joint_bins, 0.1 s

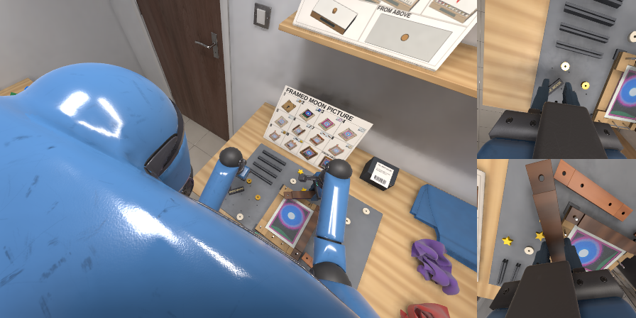R joints -27 19 85 0 -104 74, 501 -4 106, 0 0 -100, -73 -68 0, 31. L joints 16 -20 131 3 -97 -6, 348 281 124, 24 2 -97, 16 -99 2, 30. Torso joints 732. Base. Camera 80 46 862, 38 35 -86, 68 -74 0

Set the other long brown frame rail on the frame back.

120 124 135 128 126 114 0 128 128 128 128 128 128 81 128 128 128 128
